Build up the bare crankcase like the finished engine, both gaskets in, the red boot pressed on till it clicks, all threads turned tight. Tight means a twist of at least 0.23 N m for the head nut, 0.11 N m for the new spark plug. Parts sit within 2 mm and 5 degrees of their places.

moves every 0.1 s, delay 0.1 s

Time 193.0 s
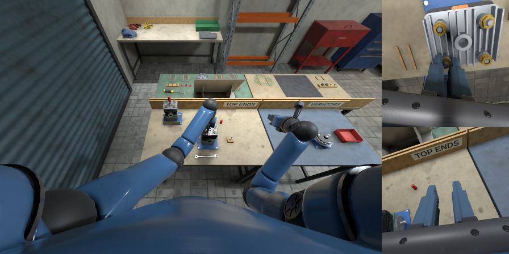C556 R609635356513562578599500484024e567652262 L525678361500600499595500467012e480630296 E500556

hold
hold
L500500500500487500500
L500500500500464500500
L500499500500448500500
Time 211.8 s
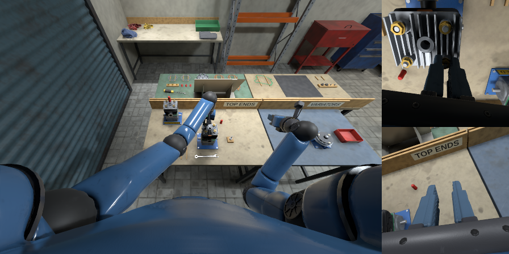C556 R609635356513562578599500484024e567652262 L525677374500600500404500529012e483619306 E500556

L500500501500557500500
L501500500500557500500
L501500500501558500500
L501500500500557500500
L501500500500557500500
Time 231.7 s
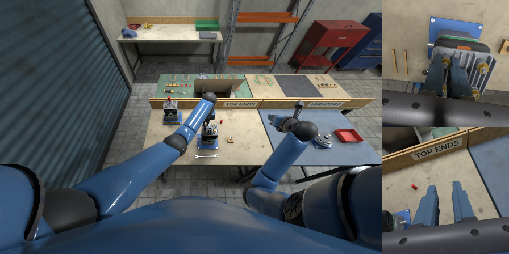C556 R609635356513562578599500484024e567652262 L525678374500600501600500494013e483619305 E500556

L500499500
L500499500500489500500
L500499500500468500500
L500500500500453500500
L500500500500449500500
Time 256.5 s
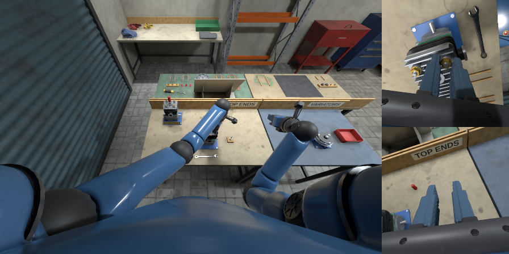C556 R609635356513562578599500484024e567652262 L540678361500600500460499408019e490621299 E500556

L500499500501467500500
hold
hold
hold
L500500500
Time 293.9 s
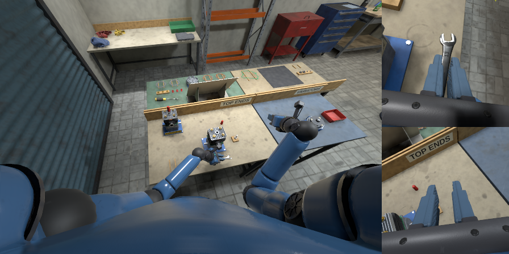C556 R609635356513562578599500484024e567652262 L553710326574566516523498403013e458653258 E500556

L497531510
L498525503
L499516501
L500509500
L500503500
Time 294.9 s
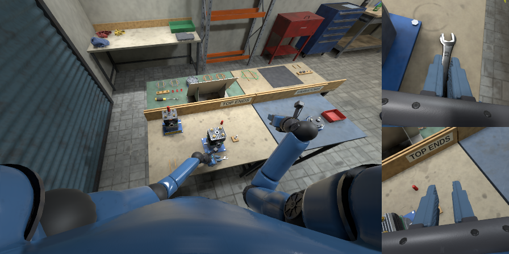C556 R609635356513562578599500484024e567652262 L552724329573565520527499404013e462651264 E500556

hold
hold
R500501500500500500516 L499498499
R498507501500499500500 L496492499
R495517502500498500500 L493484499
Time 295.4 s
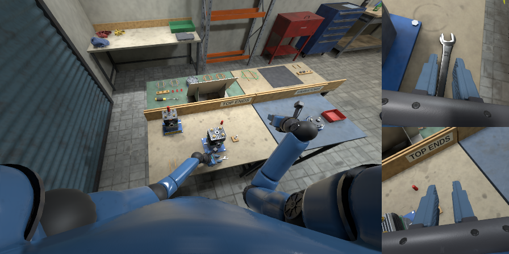C556 R609635356513562578599500484024e566652262 L552724329574565520527498404026e462651263 E500556

R490532504499496500500 L485475499500498500500
R486545505499493500500 L474470500500496500500
R483553506499492500500 L462467504500493500500
R482556506499491500500 L452466508500491500500
R482557507499490500500 L447467509500489500500
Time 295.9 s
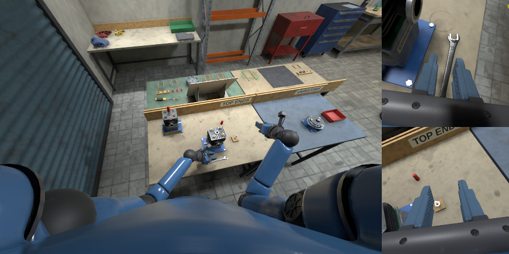C556 R603658359504563577600500495040e560654254 L538709330572565526535498406026e452654253 E500556

R483558507499490500500 L446469510500488499500
R484558506498490500500 L445470511501487499500
R484557506498490500500 L445471511501486500500
R484554506499492500500 L444471512500485500500
R486550505499493500500 L443471512500484500500
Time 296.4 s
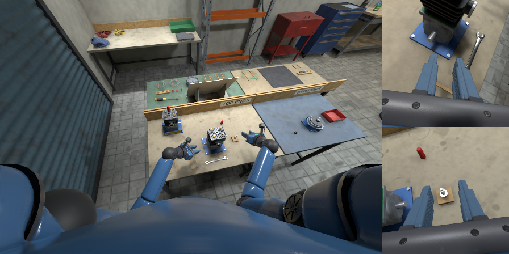C556 R593690363489565575599500514040e558654251 L507692336564564543556499417026e442654237 E500556

R489536504499495500500 L443471512501484500500
R493522503500497500500 L443471512501483500500
R497510501 L442472512501482500500
L442472512501482500500
L442472511501482500500
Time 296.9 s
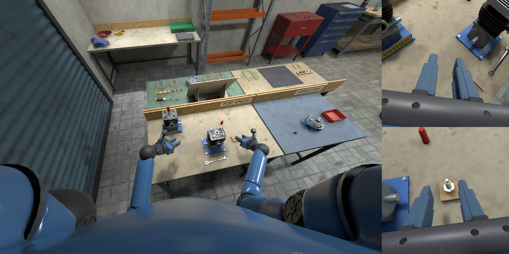C556 R589705365484566574598500521040e559654253 L476676342548563561579499439026e444653228 E500556

L441472511500482500500
L441472512500482500500
L441472512501482501500
L440472512501482501500
L440472511501482500500
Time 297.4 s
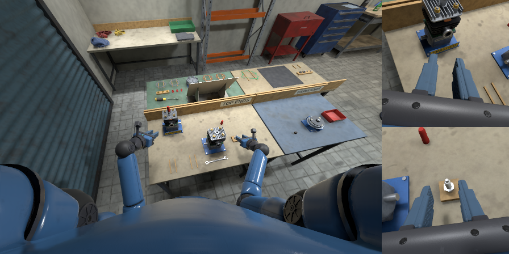C556 R589705365484566574598500521040e559654253 L444660348525563574595499469026e448654232 E500556

L440472511500483500500
L440472510500484500500
L440472510501484501500
L441472510501485501500
L444473510500487500500
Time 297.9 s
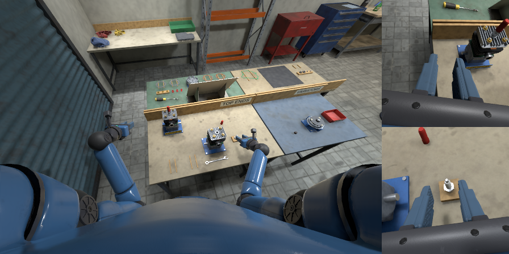C556 R589705365484566574598500521040e559654253 L411645354501562579600500499026e443654248 E500556

L449476508500489501500
L462482505500492501500
L477488503500494500500
L490494502
hold
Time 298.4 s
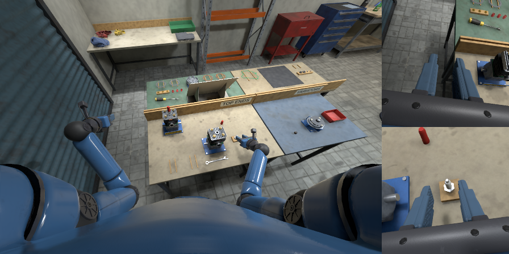C556 R589705365484566574598500521040e559654253 L391635357489562578599499515026e432652262 E500556

L500499500
hold
R500501501
R500505504
R500511507
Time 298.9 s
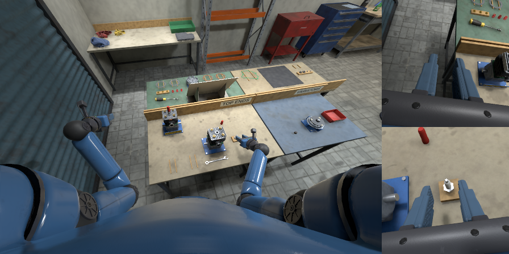C556 R589705365484566574598500521040e559654253 L390635357488562578599500515026e432651263 E500556

R499516509499500500500
R499518511
R499518512
R498516510
R498514508
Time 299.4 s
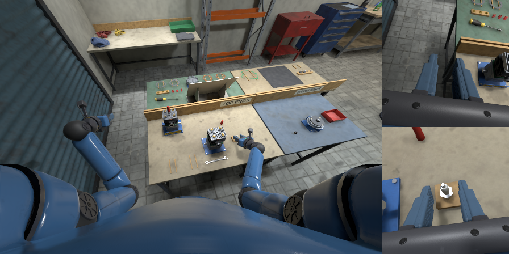C556 R589714371484566573598500521040e562653259 L390635357488562578599500515026e432651263 E500556

R498511506
R499506503
L500500499
hold
hold
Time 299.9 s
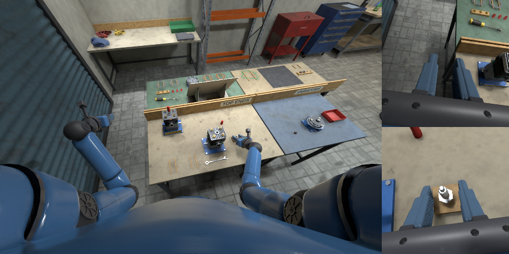C556 R588718373484566573598500521040e563652263 L390635357488562578599500515026e432652263 E500556

R500500500500501500475
hold
hold
hold
hold
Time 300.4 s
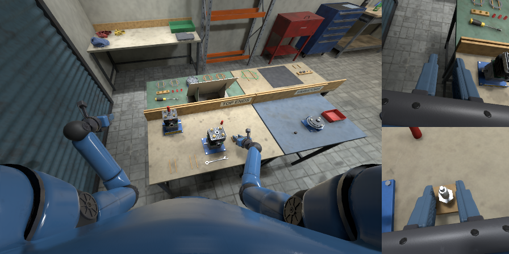C556 R588718373485566573598500520026e563652263 L390635357488562578599500515026e432652263 E500556

hold
R500498500
R500493500500500500493
R500487500500499500504
R499481499
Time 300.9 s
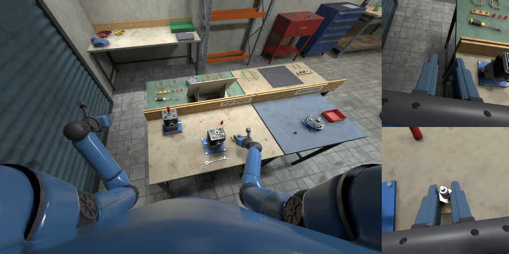C556 R588716373485567573598500520020e563652263 L390635357488562578599500515026e432652263 E500556

R498474498
R494462496500499500500
R490451494500497500500
R484446490500495500500
R478445486501494500500
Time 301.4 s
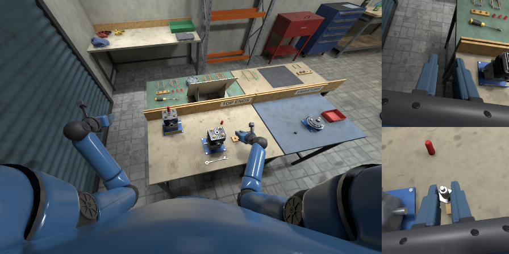C556 R585696371483567572597500523020e560653257 L390635357488562578599500515026e432652263 E500556

R472447482500493500500
R468449479500492501500
R464454477500490501500
R459461474500489501500
R456471471500488500500
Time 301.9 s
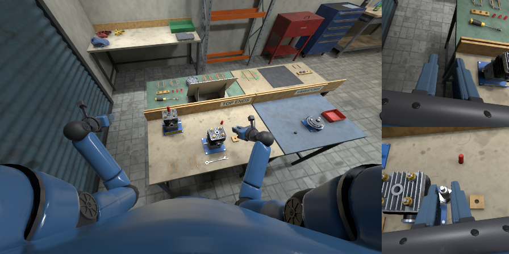C556 R568669360472567569593500537020e556654250 L390635357488562578599500515026e432652263 E500556

R456482471500487500500
R466494478500490501500
R479503486500493501500
R490504494
R497502499
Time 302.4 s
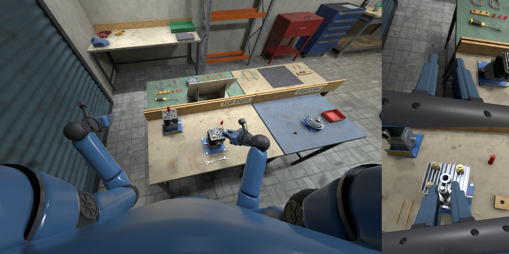C556 R551664348461567564585500552020e552654241 L390635357488562578599500515026e432652263 E500556

hold
hold
R496499505
R492499512
R487499521
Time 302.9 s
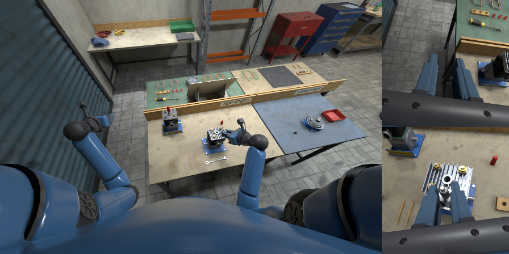C556 R549664350461567563585500553020e552654241 L390635357488562578599500515026e432652263 E500556

R484501527500500501500
R486502524
R491505516
R495509507501500500500
R498512501
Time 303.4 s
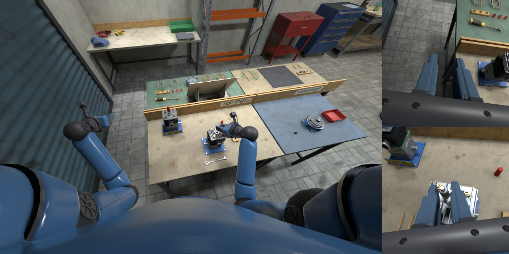C556 R543666361460566563585501553020e554654249 L390635357488562578599500515026e432652262 E500556

R500513499
R501511499
R501506500
hold
hold
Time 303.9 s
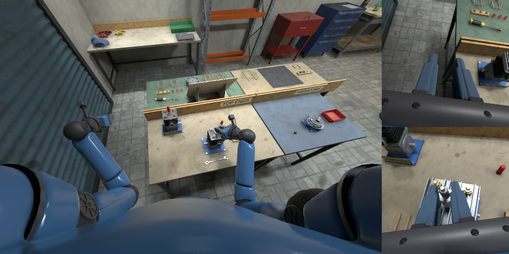C556 R543671361460566564585500553020e554654248 L390635357488562578599500515026e432652263 E500556

hold
R500499499
hold
hold
hold
R499499500
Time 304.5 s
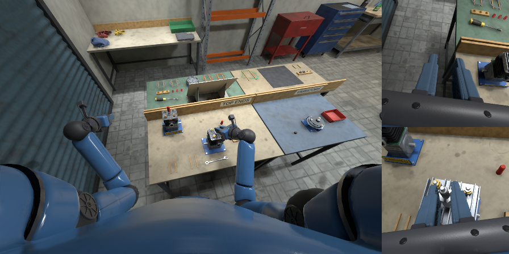C556 R543671361460566564585500553020e554654248 L390635357488562578599500515026e432652263 E500556

hold
hold
hold
R501501499
R501502499
R501503500
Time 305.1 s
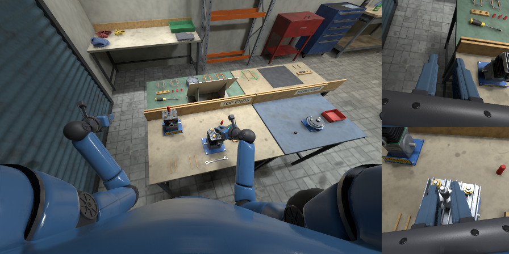C556 R543671361460566564585500553020e554654248 L390635357488562578599500515026e432652263 E500556

R500504500
R500504500
R500504499
R500504499
R500503500
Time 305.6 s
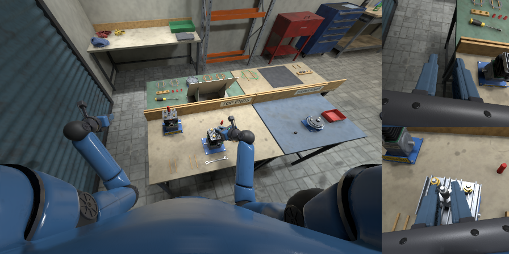C556 R543673361460566564585500553020e554654247 L390635357488562578599500515026e432652263 E500556

R500502500
hold
hold
R500501500500500500511
hold
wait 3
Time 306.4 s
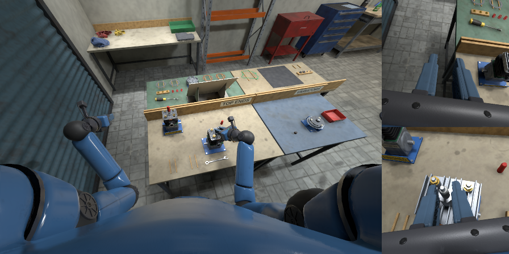C556 R543674361460566564585500553030e554654247 L390635357488562578599500515026e432652263 E500556

hold
R501496497 L503501503500501500503
R504491492 L507504508498503501500
R508485487 L516508516496507501500
R512478482 L527513526494511502500
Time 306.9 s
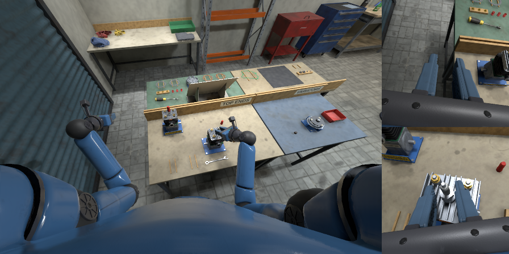C556 R544672359460566564585500553031e554654246 L392636360490563577599501512026e432651264 E500556

R521473482500503500500 L536515533492513503500
R532471486500509501500 L544515535491515503500
R542470493500514501500 L548513533491516503500
R551471499501518500500 L550510530491517504500
R556472503502520500500 L552508527491517504500
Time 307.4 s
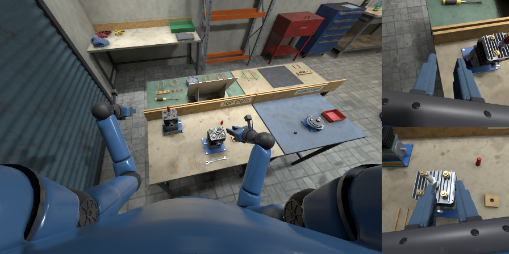C556 R560656351470565570592501539031e553654243 L415644377506575566598506484029e433648276 E500556

R558473505502521500500 L554506524492516504500
R558473506502521500500 L555504520492516505500
R559474506502520500500 L557503517492516505500
R557476506501519500500 L558501513493516505500
R553478506501517500500 L558500509493516505500
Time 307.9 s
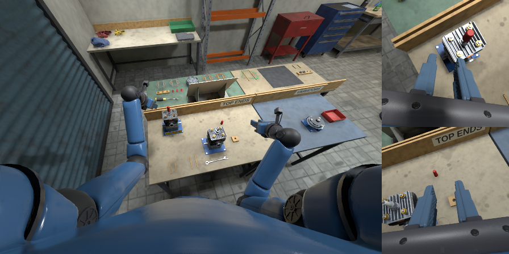C556 R592642354499563578600501501031e559654253 L446647389517585549588510453029e440641292 E500556

R544481505501513499500 L558500506493516505500
R530487503501508499500 L559500502493516505500
R516493501500505499500 L559501498494516505500
R505496500500502500500 L558501495494516505500
L557501492494516506500
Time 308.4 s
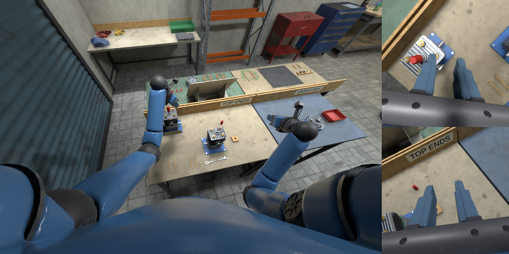C556 R609635355513562578599500484031e566652262 L478648390520593532568511427029e453633302 E500556

L556502488494515506500
L556505485494515506500
R500500500 L555507482494516506500
L554509479494516506500
L552511476495515507500
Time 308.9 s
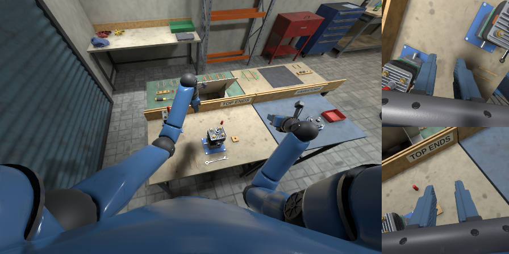C556 R609635356513562578599500484031e567652262 L510651382515598515541508409029e470625306 E500556

L549514472495515507500
L547516470495515506500
L543518470495515506500
L537519470496514506500
L529517475497511505500
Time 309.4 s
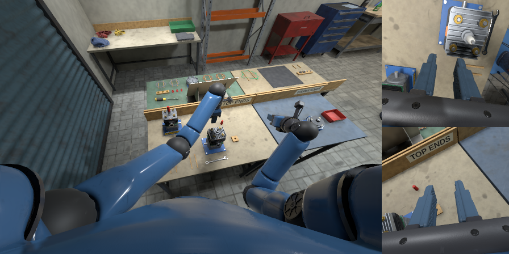C556 R609635356513562578599500484031e567652262 L536660367504600503513502401029e486620303 E500556

L520512482498507503500
L511507489499504501500
hold
hold
L499499500500500500500
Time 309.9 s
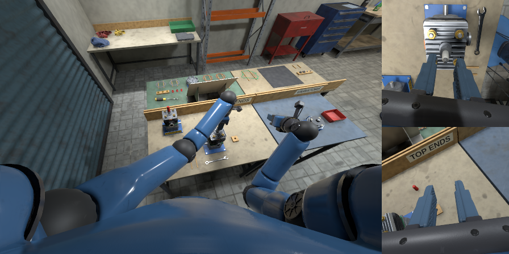C556 R609635356513562578599500484031e566652262 L543664360500600500503500400029e492618300 E500556

hold
hold
L500500500
R500500500
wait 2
R500500500 L500507500
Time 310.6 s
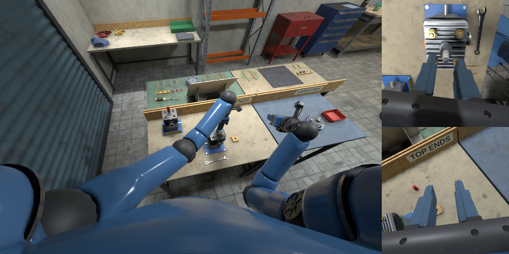C556 R609635356513562578599500484031e566652262 L543664360500600500503500400029e492618300 E500556

L500516500
L500521499500499500500
L500522499
L500519500
L500514500500500500488
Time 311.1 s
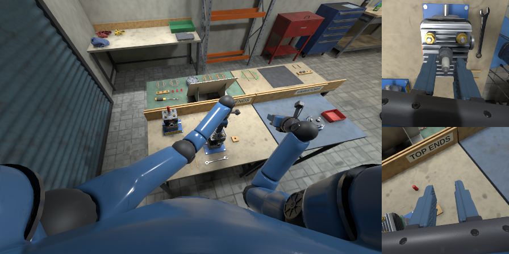C556 R609635356513562578599500484031e567652262 L543673360500600500504500400029e492619299 E500556

L500507500
hold
hold
hold
hold
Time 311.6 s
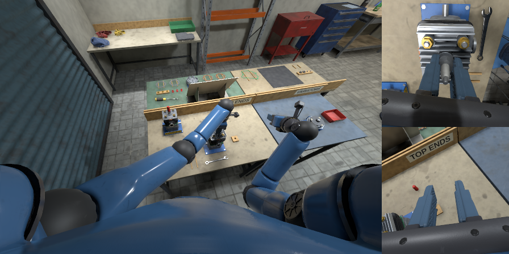C556 R609635356513562578599500484031e567652262 L543677360500600500504500400020e492619299 E500556

L500499500500504500496
L500499500501524500500
L500499500501545500500
L500499500500555500500
L500499500500556500500
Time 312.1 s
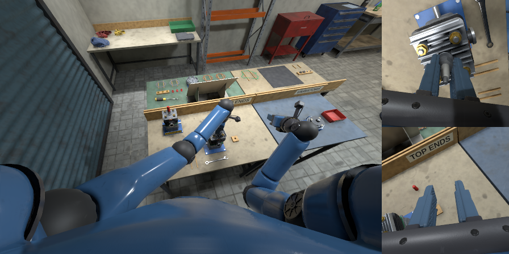C556 R609635356513562578599500484031e567652262 L543677359500600500459500409020e492620299 E500556

L500499500500556500500
L500499500500557500500
L500499500500557500500
L500499500500557500500
L500499500500556500500
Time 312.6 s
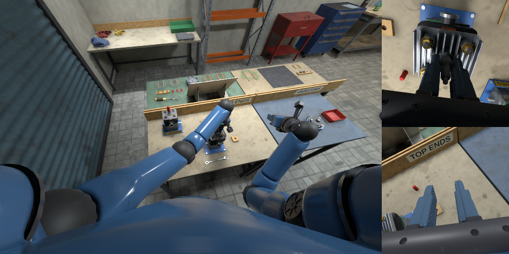C556 R609635356513562578599500484031e567652262 L543677359500600500400500494020e492620299 E500556

L500499500500556500500
L500499500500557500500
L500499500500557500500
L500499500500557500500
L500499500500556500500
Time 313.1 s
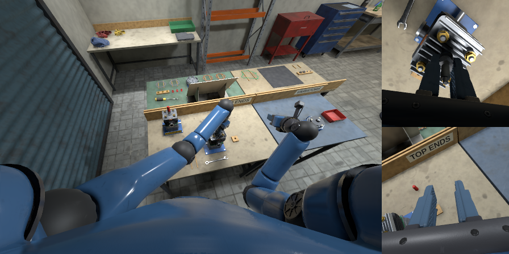C556 R609635356513562578599500484031e567652262 L543677359500600500448500585020e491620298 E500556

L500499500500556500500
L500499500500557500500
L500499500500557500500
L500498500500557500500
L500498500500557500500
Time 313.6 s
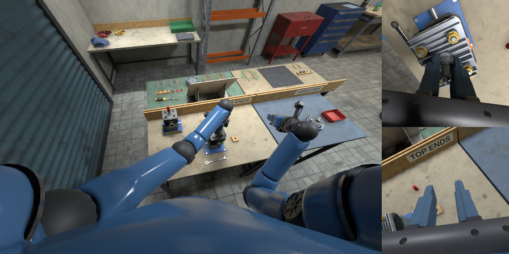C556 R609635356513562578599500484031e567652262 L543677360500600500551500586020e491620299 E500556

L500498500500556500500
L500498500500556500500
L500498500500557500500
L500498500500557500500
L500498500500553500510
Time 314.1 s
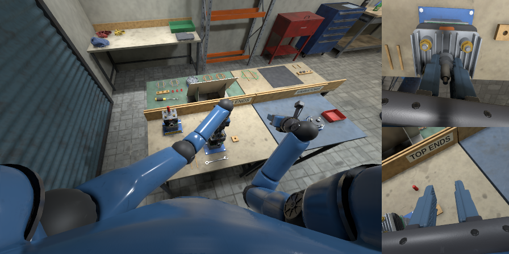C556 R609635356513562578599500484031e567652262 L543677359500600500600500496020e491620299 E500556

L500498500500532500508
L500498500500511500500
hold
L499500499500496500500
L499501499500476500500
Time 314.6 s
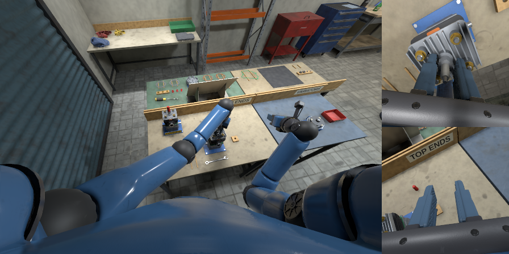C556 R609635356513562578599500484031e567652262 L543677360500600500591500458028e492620299 E500556

L500501500500454500500
L500500500500444500500
L500499499500443500500
L500500499500443500500
L500500500500443500500
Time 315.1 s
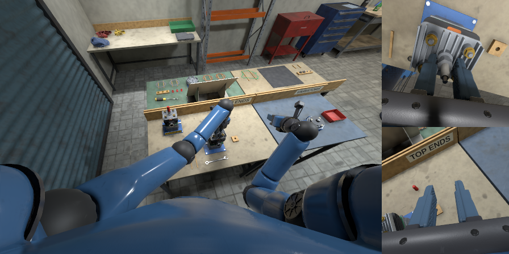C556 R609635356513562578599500484031e567652262 L543677360500600500589500545028e491620299 E500556

L500500500500443500500
L500499500500443500500
L499500500499443500500
L499500500499443500500
L500499500500443500500
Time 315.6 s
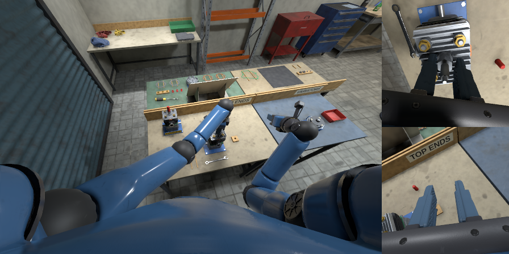C556 R609635356513562578599500484031e567652262 L543677360500600500501500600028e491620299 E500556

L500499499500443500500
L500500499500443500500
L500500500500443500500
L500500500500443500500
L500500500500443500500
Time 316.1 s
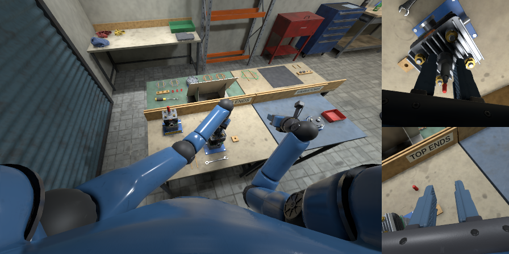C556 R609635356513562578599500484031e567652262 L543677360500600500412500548028e491620299 E500556

L500500500500443500500
L500499500500443500500
L500499499500443500500
L500499499500443500500
L500500500500443500500
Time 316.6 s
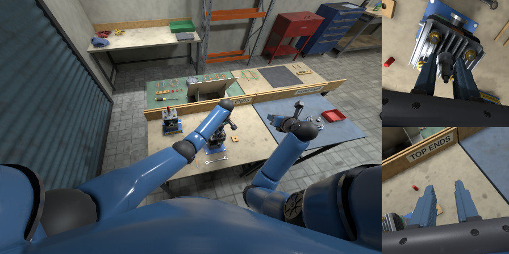C556 R609635356513562578599500484031e567652262 L543677360500600500417500444028e492620299 E500556

L499500500500443500500
L499500500500443500500
L500500500500447500500
L500499500500467500500
hold
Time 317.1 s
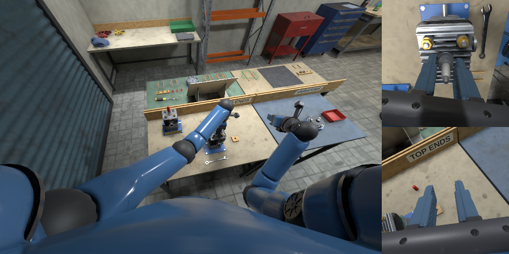C556 R609635356513562578599500484031e567652262 L543677360500600500504500400028e492619299 E500556

L500500500500498500500
hold
hold
L500499500500501500489
hold
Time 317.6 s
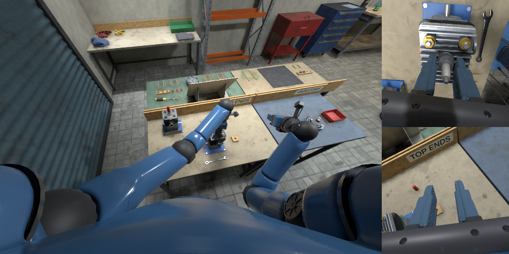C556 R609635356513562578599500484031e567652262 L543677360500600500509500400028e492619299 E500556

hold
hold
hold
hold
L500500500501504500500
